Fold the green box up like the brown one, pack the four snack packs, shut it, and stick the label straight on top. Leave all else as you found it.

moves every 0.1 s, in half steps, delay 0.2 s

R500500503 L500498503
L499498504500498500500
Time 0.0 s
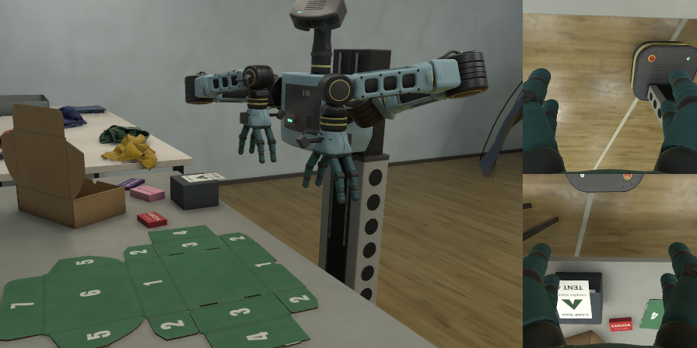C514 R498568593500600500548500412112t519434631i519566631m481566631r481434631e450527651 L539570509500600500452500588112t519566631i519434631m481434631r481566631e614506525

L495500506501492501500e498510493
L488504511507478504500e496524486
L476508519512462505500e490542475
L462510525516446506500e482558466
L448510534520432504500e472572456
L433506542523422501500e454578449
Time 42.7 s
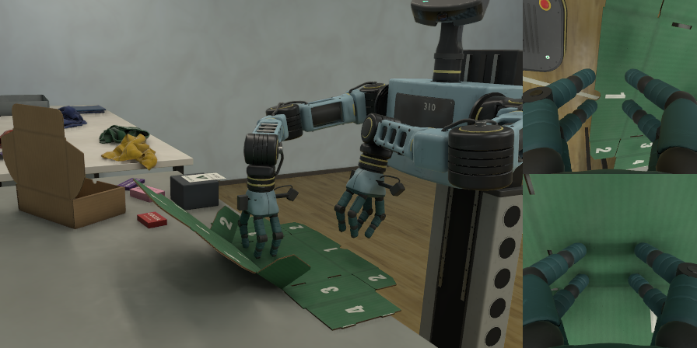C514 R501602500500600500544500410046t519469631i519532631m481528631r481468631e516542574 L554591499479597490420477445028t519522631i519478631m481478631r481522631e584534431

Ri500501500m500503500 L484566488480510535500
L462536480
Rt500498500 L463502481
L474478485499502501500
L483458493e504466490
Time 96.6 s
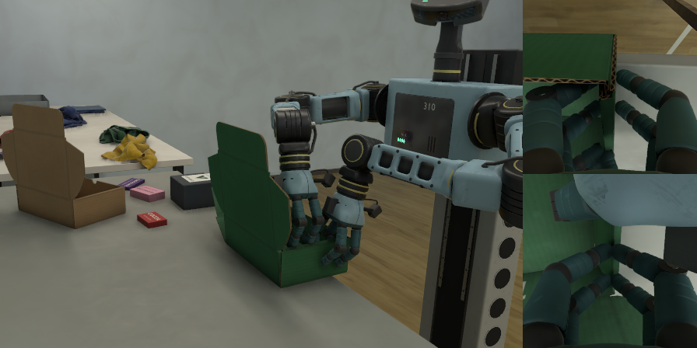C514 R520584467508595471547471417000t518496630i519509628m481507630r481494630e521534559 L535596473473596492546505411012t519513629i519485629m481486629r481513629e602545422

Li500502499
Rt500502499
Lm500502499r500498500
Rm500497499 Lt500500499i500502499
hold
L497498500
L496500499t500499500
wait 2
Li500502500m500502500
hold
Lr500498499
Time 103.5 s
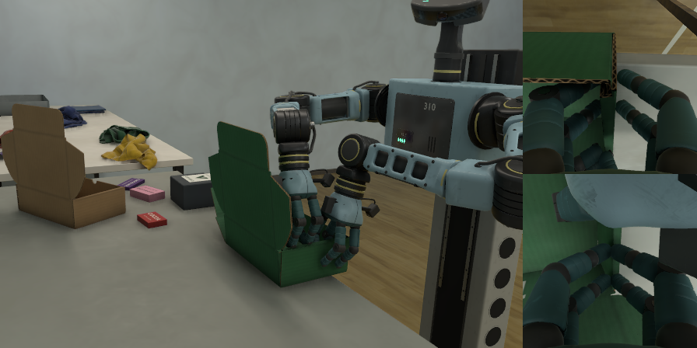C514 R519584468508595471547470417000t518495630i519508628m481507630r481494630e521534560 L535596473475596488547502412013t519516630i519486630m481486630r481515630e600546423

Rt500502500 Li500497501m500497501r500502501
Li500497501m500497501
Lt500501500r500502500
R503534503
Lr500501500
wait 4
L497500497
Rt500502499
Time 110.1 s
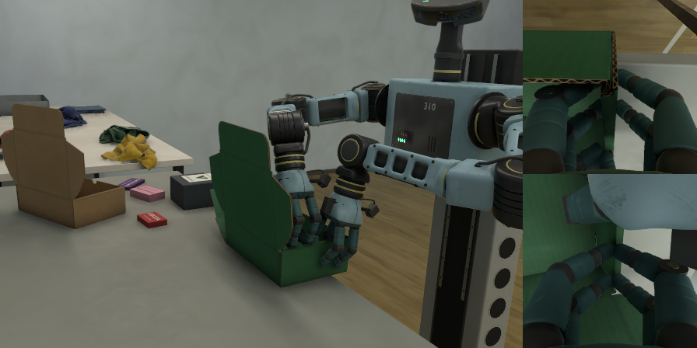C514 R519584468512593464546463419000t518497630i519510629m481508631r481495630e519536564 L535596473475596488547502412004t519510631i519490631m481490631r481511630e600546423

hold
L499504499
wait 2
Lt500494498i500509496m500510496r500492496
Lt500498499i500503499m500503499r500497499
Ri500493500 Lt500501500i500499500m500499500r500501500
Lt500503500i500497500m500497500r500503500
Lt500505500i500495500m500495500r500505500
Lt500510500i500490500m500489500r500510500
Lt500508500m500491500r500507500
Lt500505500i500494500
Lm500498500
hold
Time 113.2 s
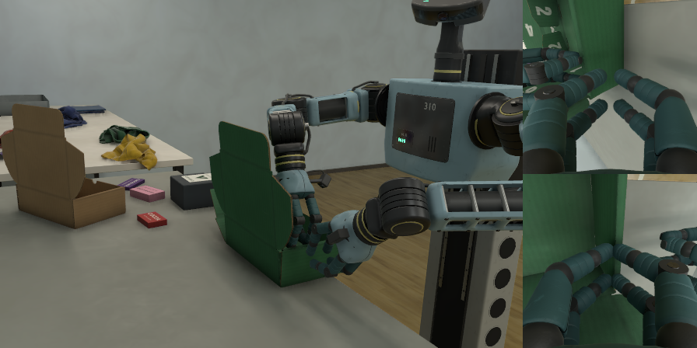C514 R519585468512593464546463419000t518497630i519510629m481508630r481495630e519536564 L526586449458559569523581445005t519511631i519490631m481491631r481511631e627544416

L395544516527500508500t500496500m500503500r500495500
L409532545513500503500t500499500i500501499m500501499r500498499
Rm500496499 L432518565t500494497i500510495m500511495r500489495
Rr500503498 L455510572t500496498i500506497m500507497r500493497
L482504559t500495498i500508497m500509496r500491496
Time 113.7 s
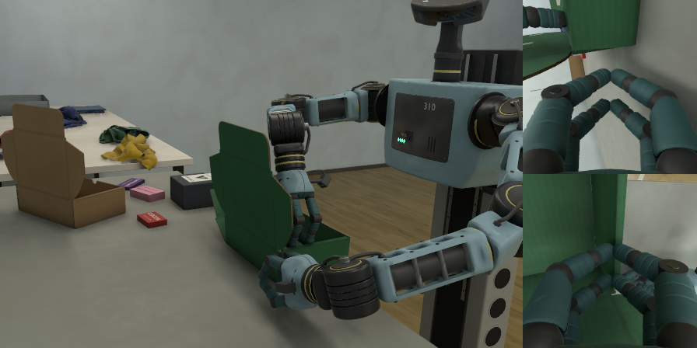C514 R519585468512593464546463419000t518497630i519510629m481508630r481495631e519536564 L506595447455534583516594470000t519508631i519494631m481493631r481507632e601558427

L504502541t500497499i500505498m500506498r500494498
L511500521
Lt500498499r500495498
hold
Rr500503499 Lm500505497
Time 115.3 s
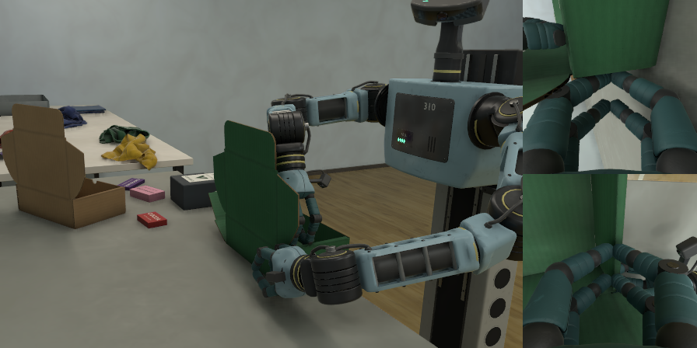C514 R519585468512593464546463419000t518497630i519510629m481508631r481495630e519536564 L504595457455534583516594470000t519508631i519495631m481494631r481507631e601560428

Lr500496498
Lt500498499
hold
R501536501
R501538501 Li500503498
hold
R501540501
R501542501
Li500503499
Lr500497498
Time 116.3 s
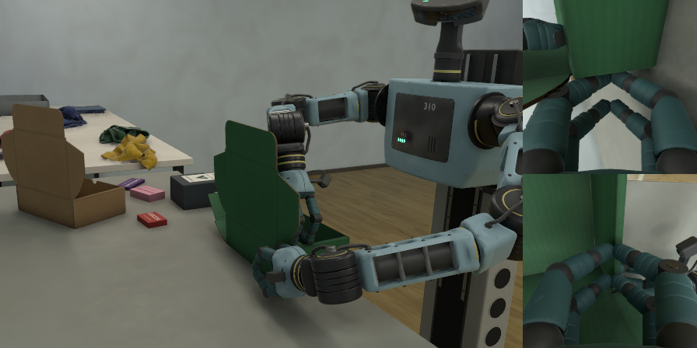C514 R519585468512593464546463420000t518497630i519510629m481508631r481495630e519536564 L504595457455534583516594470000t519508630i519495630m481494631r481507631e601560428

Lm500503498
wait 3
R501544501
hold
R501546501
hold
R501548501m500495498
Rt500501499 Lt500499499
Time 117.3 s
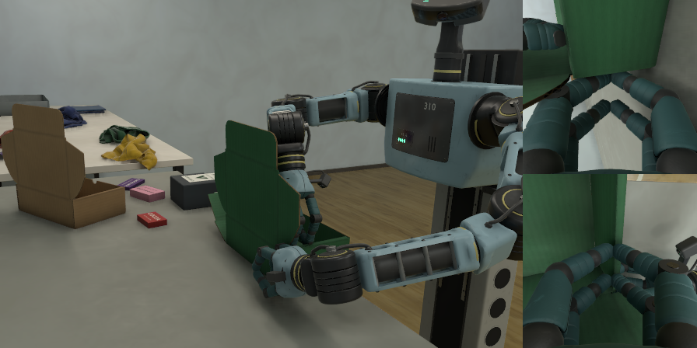C514 R519585468512592464546462420000t518497630i519510629m481508631r481495630e519536564 L504595457455534583516594470000t519508630i519495630m481494630r481507630e601560428

Rr500504499
hold
Ri500493501
hold
hold
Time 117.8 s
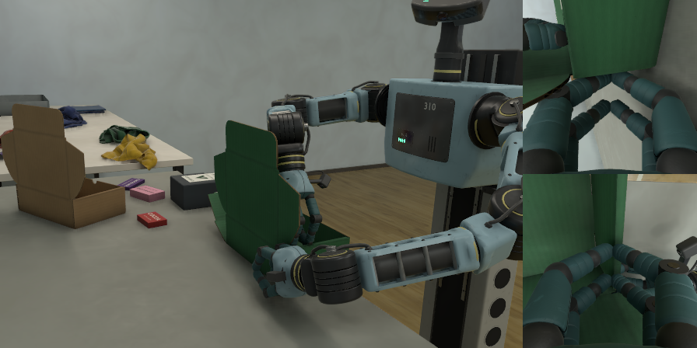C514 R519585468512592464546462420000t518496630i519510628m481508630r481495630e519536564 L504595457455534583516594470000t519508630i519495630m481494630r481507630e601560428

R500538500 L492502482
R500530500 L488502462
R500520500t500502500 L507498437
R501512501 L538490424
R501512501 L577478432491498498500t500502500i500498500m500498500r500502500
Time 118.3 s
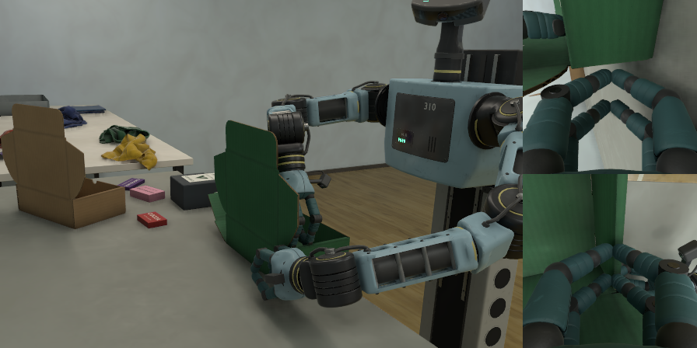C514 R519585468512593464546463420000t518496630i519510628m481508630r481495631e519536564 L503595454455534583516594470000t519508630i519495630m481494630r481507630e599560429

R501508501505500507500t500502499 L602464457480498493500t500510501i500489501m500488501r500511501
R498486511508502509500m500496499 L615450500456498483500t500514501i500483501m500482501r500516501
R496460526512502511500r500503499 L614440540436498473500
R491438556513502509500t500497500i500499500m500501500r500498500 L610436568420498467500
R487426587514500505500t500488500i500509500m500510500r500488500 L603436583413498466500m500496500r500503500
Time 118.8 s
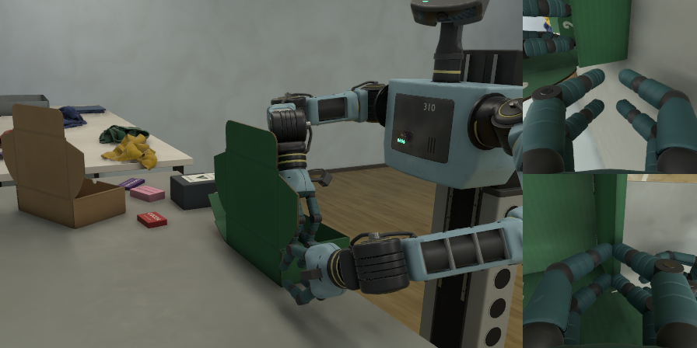C514 R519584469510594467547467418000t518496631i519508631m481508631r481495631e519535564 L519590444456548576522588457018t519519631i519484631m481483631r481518631e614554420

R484432611513500501500t500484500i500516500m500516500r500481500 L572448590413498463500m500499500
R481438622513500498500t500484500m500515500 L535462593414496459500m500501500
R478444627512500495500 L492476597415494454500r500499500e337478524
R475448630512500495500t500496500m500504500r500496500 L465484594419492455500t500499500e296476552
R473454633510500495500 L465488573440494468500e336476553
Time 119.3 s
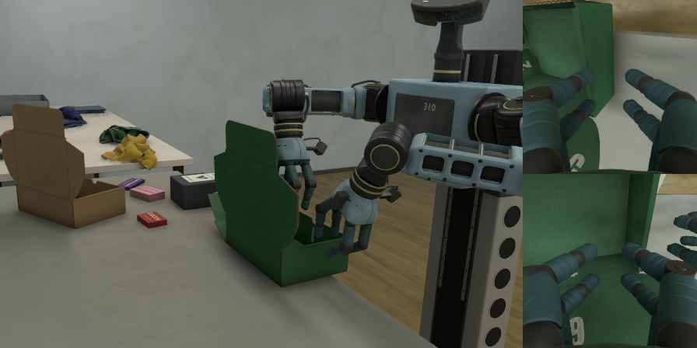C514 R516570487507597475547475415026t519479631i519521631m481522631r481479631e515528575 L535580460475590535540542419029t519523631i519478631m481477631r481523631e623539415

R469464635507500495500 L479490542464496484500i500501500m500501500r500499500
R463480635504500496500m500499500r500501500 L494494519484498494500
R457494633501500496500
R452504633
R446510634498500496500
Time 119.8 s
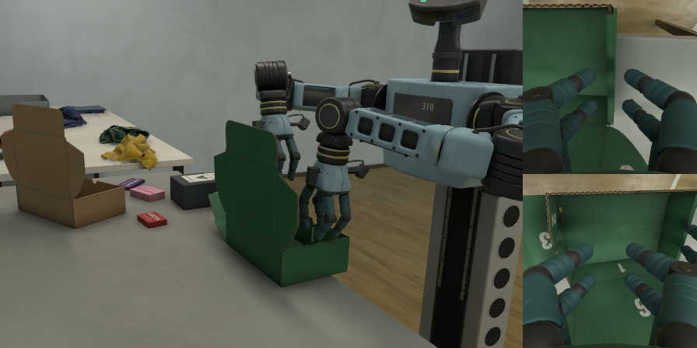C514 R510563513510597479546477414031t519477631i519523631m481524631r481477631e513525596 L530579470490599503547507412027t519522631i519478631m481478631r481522631e596535423

R445512635494500495500
R443512634488500492500
R442514633474498485500
R440520628457498476500
R442544617443500468500
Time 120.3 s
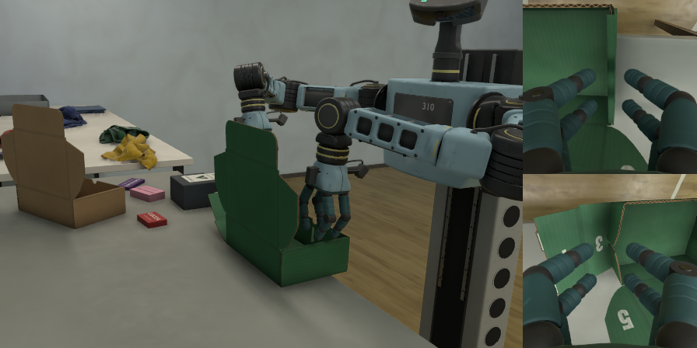C514 R499565540513596475545471416031t519477631i519524631m481523631r481477631e519528620 L530579470491600503547507412027t519522631i519479631m481478631r481522631e596535423

R449574599434500463500
R462604573434502466500
R475618550441502470500
R487592526461502481500
R495554512478502491500
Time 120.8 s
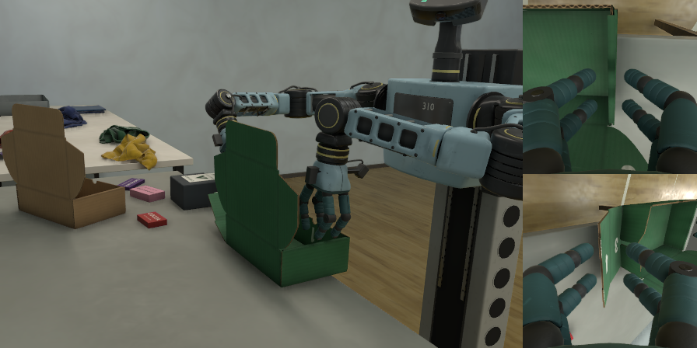C514 R489577559534573440535431436031t519477631i519524631m481523631r481477631e531535638 L530579470491600503547507412027t519522631i519479631m481478631r481522631e596535423

hold
hold
hold
hold
hold
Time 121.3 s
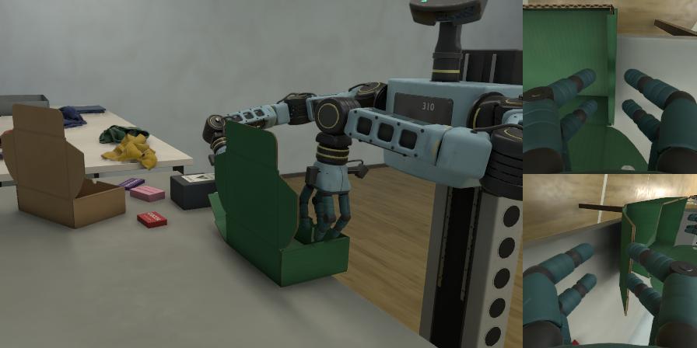C514 R488586561537562430529421446031t519477631i519524631m481523631r481477631e533540638 L530579470491600503547507412027t519522631i519479631m481478631r481522631e596535423

L503500500
R505498497 L506498500
hold
L506498500
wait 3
L504524501498500496500
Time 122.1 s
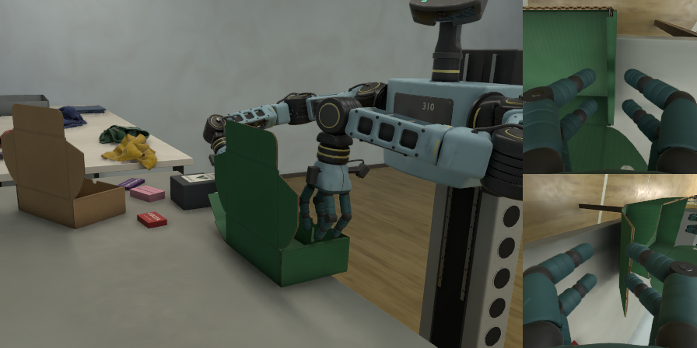C514 R488586561537562431530421446031t519477631i519524631m481523631r481477631e533540638 L530579470491600503547507412027t519522631i519479631m481478631r481522631e596535423

L507546504497498492500
L507558504498498490500
L506554502
L504546501
L503542500
L503540500
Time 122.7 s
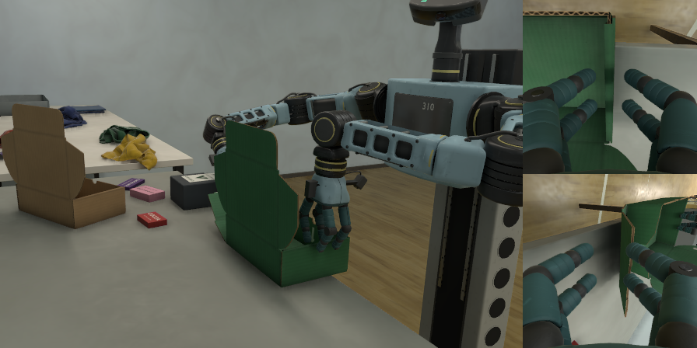C514 R488586561537562431529421446031t519477631i519524631m481523631r481477631e533540638 L531586471495600502548504412027t519522631i519479631m481478631r481522631e595538424

L503538500t500495500i500506500m500505500r500495500
R498502509501498501500 L503526500
R494506516502498504500 L501514499t500495500i500506500m500505500r500495500
R494510519504498511500 Lt500495500i500506500m500505500r500495500
R497514513505500518500 Lt500495500i500506500m500505500r500495500
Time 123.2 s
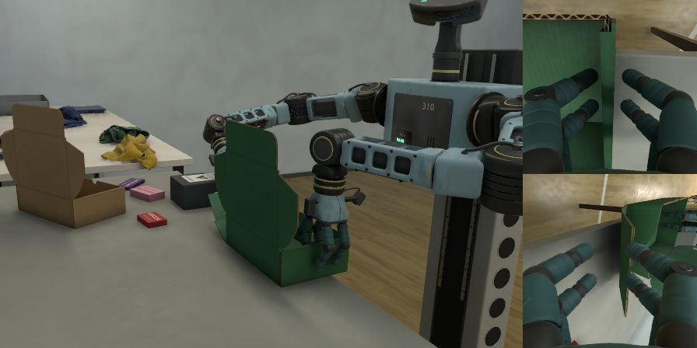C514 R488586561537562431530421446031t519477631i519524631m481523631r481477631e533540638 L531594471496600502548504412020t519518631i519482631m481481631r481519631e595541424

R502518504506500521500 Lt500495500i500506500m500505500r500495500
R507522495506500521500 Lt500495500i500506500m500505500r500495500
R511522491 Li500500499m500505500r500495500
R513520485 Lt500500499i500500499m500503500r500499500
R513518482500500500500 Lt500491495i500515493m500512494r500487494
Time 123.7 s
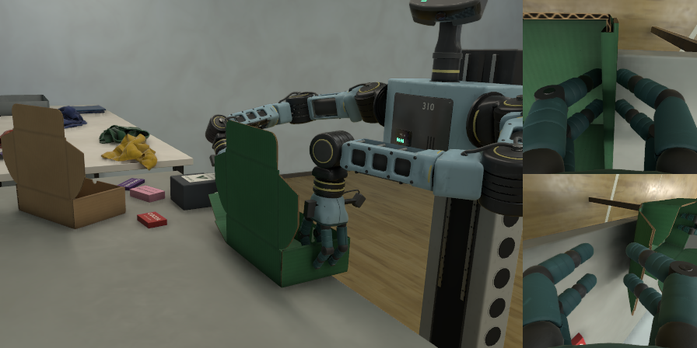C514 R487589564531567433538427444031t519477631i519524631m481523631r481477631e534539640 L531595471495600502548504412008t519512632i519488632m481488631r481513631e595541424

R512514481498500496500 Lt500483491i500528485m500524486r500476486
R510510485 L503502500t500477487i500535477m500532478r500467478
R508506488 L503504500t500478488i500533478m500531479r500468479
Li500533479m500530480r500469480
Lt500479489
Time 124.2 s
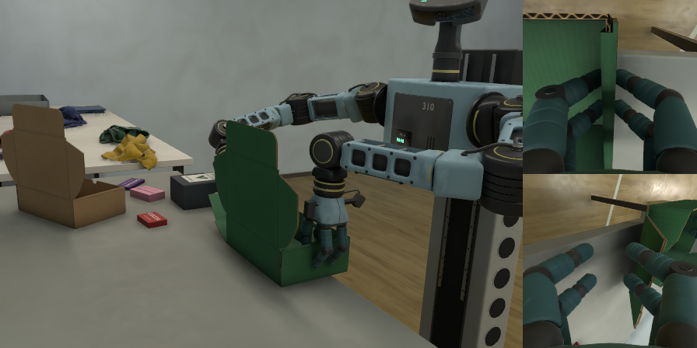C514 R489593560530568433539427444031t519477631i519524631m481523631r481477631e534540640 L531595471496600502548504412003t519510630i519491631m481490630r481510631e595541424

hold
hold
R512488484494500489500t500493500i500506500m500507500r500493500
R519476469487500481500
R526460456486500477500i500506500
R528448450489500479500t500498500m500505500e484494485
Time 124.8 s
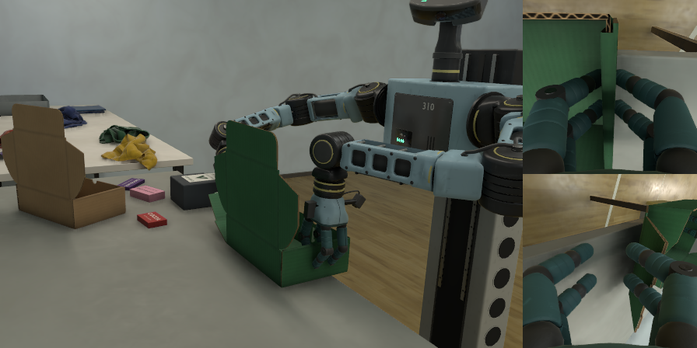C514 R490593559531567433538426444033t519476631i519524631m481524631r481476631e534540640 L531595471495600502548504412003t519510630i519491631m481491630r481510630e595541424

R531444444495500485500m500502500e485492487
R535448440497500492500
R539456435
R540466431
R542474428
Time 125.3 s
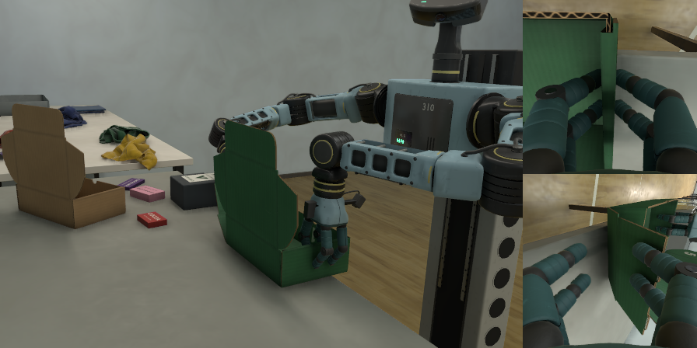C514 R495584549539558429528419449044t519470631i519530631m481530631r481470631e532540637 L531595471495600502548504412003t519510630i519491631m481491630r481510630e595542424

R542484425501500501500
R545492425506500502500
R544502426510500506500
R539514435519500512500
R532524446528500517500
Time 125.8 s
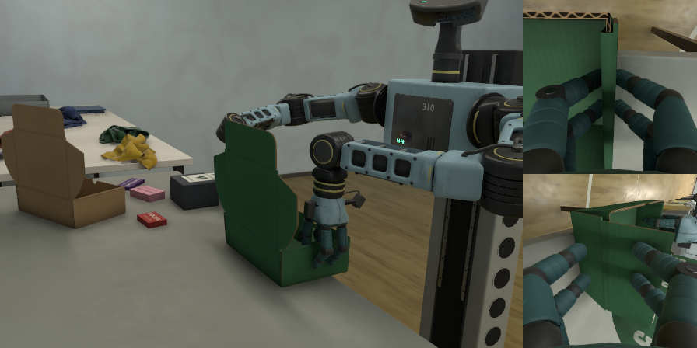C514 R503580535539559429528419448044t519470631i519530631m481530631r481470631e529540634 L531595471495600502548504412003t519510630i519491631m481491630r481510630e595541424

R523524462535500520500
R518522473541500523500
R513520482543500524500
R509520487543500524500
R506522490541500526500
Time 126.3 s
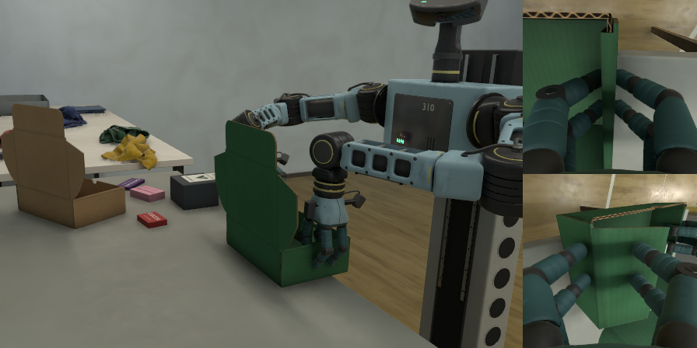C514 R508584525532575442536433435044t519470631i519530631m481530631r481470631e523539626 L531595471495600502548504412003t519510630i519491631m481491630r481510630e595541424

R505524491539500529500i500499500m500499500r500501500
R502534494523502531500t500505499i500492499m500493499r500508499
R500542497511502533500t500506499i500491499m500491499r500509499
R499542499505502534500
R500536500509504535500r500506499e495492488 L501502501
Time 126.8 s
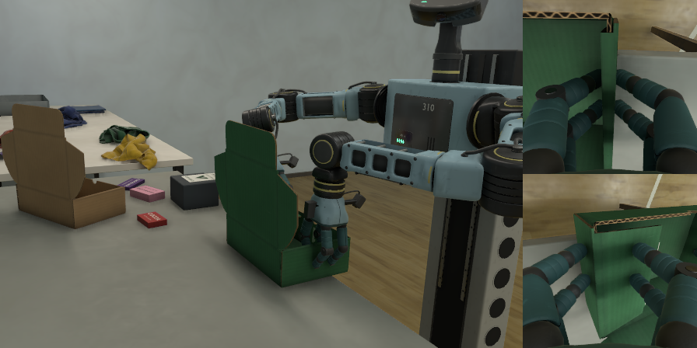C514 R509588523517592464545460420042t519470631i519529631m481529631r481471631e518536618 L531595471495600502548504412003t519510630i519491631m481491630r481510630e595541424

R500526497521506534500e487486467
R503514497530506532500
R504506496534508530500i500496499r500504499
R503504497534508530500t500502500i500495499m500497499r500505499
R500506500524508527500t500507499i500490498m500492498r500511498
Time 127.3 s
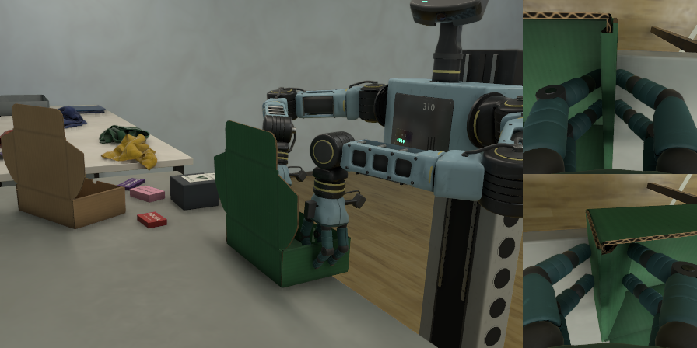C514 R508594523494596473550479416033t519475630i519524630m481521630r481476630e517534614 L531595471495600502548504412003t519510630i519491631m481491630r481510630e595541424

R497510503510504522500t500508498i500490498m500491497r500512497
R498510506t500509498i500490498m500491497r500514496 Lt500480490m500531480r500468479
Rt500509498i500490498m500492498r500515496
R499504507493498499500t500509499i500490498m500492498r500515496
R498502509487496494500t500509498i500489497m500491497r500515495
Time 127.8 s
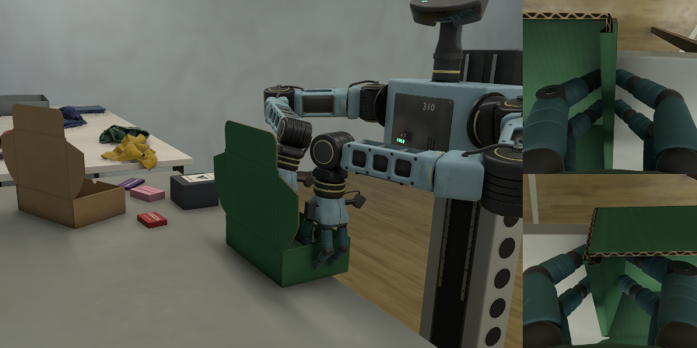C514 R508596524477597487548500412021t519480629i519517629m481514628r481480630e515532606 L531595471495600502548504413003t519510630i519491631m481491630r481510630e595541424

R496502510482494490500i500487495m500489496r500516494
R496502510480494490500t500509497i500484494m500487495r500516494
R495500509478492489500i500483493m500485494r500516493
R496498507475492486500t500509497i500482493m500484493r500517493
R496498507474492485500i500480491m500482491r500517492
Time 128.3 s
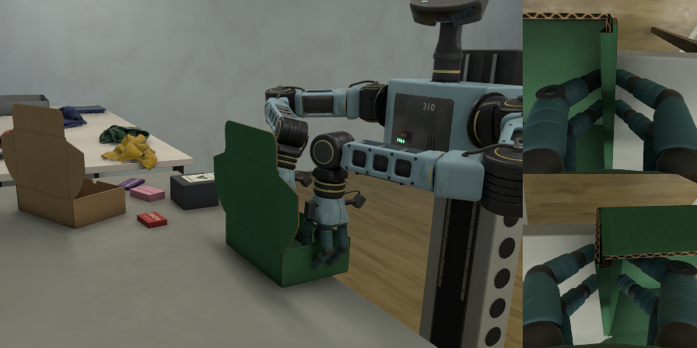C514 R507596525481596479550491414018t518484629i519517629m481514629r481484629e516533612 L531595471495600502548504413003t519510630i519491631m481491630r481510630e595541424

R496496507474492487500t500509497i500478490m500480490r500518492
R498496506481494491500t500509497i500477489m500479489r500518492
Rt500509497i500477489m500478488r500518492
R503500500506502502500t500509497m500478488r500519492
R504502498520506510500
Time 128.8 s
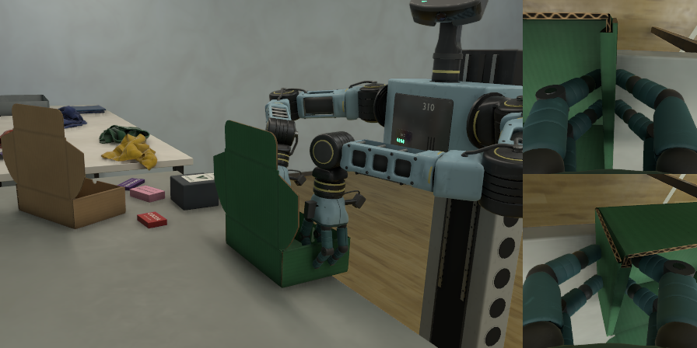C514 R507595525490592463553473420012t518486628i519515629m481513629r481487628e520535621 L531595471495600502548504413003t519510630i519491631m481491630r481510630e595541424

R505504497531510517500t500509497m500480489r500519491
R504504496534510519500t500509496i500484491m500480488r500520490e473484434
R504502496524508516500t500510496i500483491m500479487r500521489
Rr500522488
Ri500484491
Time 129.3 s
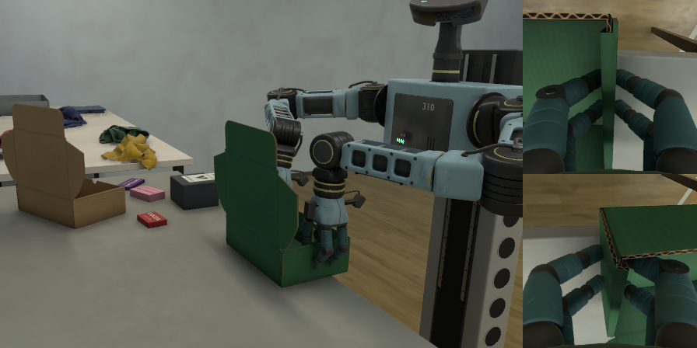C514 R507596526484595474551486415004t518488628i519509627m481508627r481488628e518534615 L531595471496600502548504413003t519510630i519491631m481491630r481510630e595541424

hold
R500502500501500501500
hold
hold
R501500501506502502500t500509497i500488494m500483490r500519490 Lt500482491i500529482m500528482r500470481
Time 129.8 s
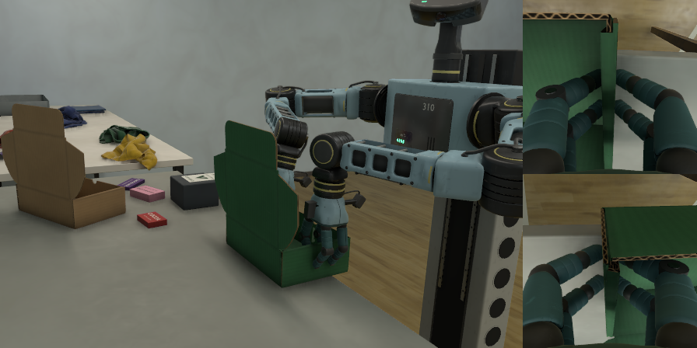C514 R507596525480596480550493414004t518488628i519508627m481508626r481488628e516533612 L531595471495600502548504413003t519510630i519491631m481491630r481510630e595541424

R501500501509504505500t500505498i500492497m500487493r500515493 Lt500488495i500521489m500520489r500479488
R500500500509504505500t500503499i500496498m500490495r500512495 L501500501t500496499i500508497m500507497r500492497
Rt500502500i500498499m500492496r500509496 L501496501t500501500i500499500m500499500r500501500
Rt500501500i500499500m500494497r500508497 Lt500503500i500497500m500497500r500503500
Ri500501500r500507497 Lt500505500i500495500m500495500r500505500
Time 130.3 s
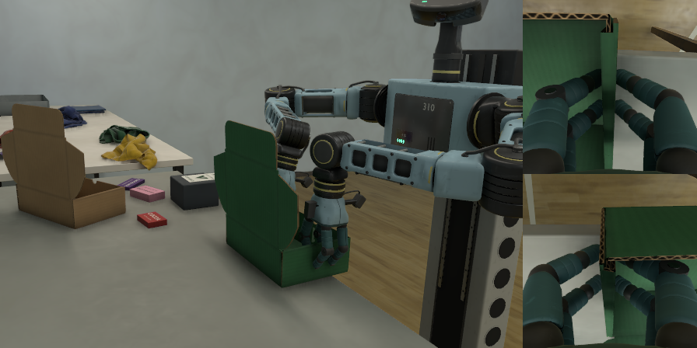C514 R507596525477596485549498413005t518487628i519509627m481508626r481488628e516532610 L531595471495600502548504413005t519511631i519490631m481490630r481511631e595541424

Rt501500500i500501501m500495497r500506498 Lt500511500i500488500m500489500r500511500
R501500501i500501501r500505498 L501494501
Rt500499500r500504498 L503466500t500506500i500493500r500507500
Ri500501500m500495498 L503434500m500497500r500502500
Ri500497498m500496498 L503406500
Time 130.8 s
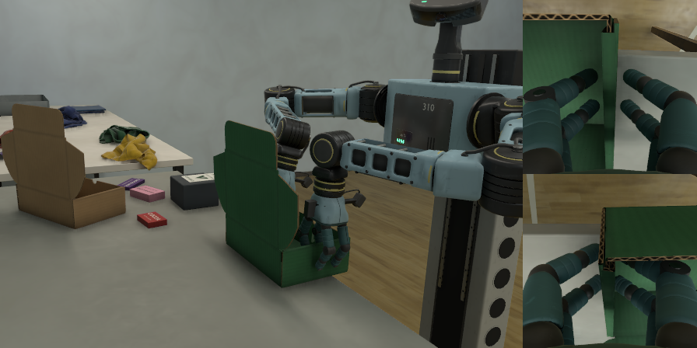C514 R507596525477596485548498413008t519486629i519511628m481509626r481488629e515532609 L531595471495600502548504412027t519522631i519479631m481480631r481521631e595541424

Rt500501499m500500501 L501396501
Rt500501500i500498499 L499404507
Rt500505500i500495499m500496500r500508498 L492422515501500501500t500496500i500505500m500504500r500495500
Rt500504500m500494499 L476454543510502509500e479484511
Ri500494499r500508498 L458480572522502520500i500505500m500504500r500495500e475502516
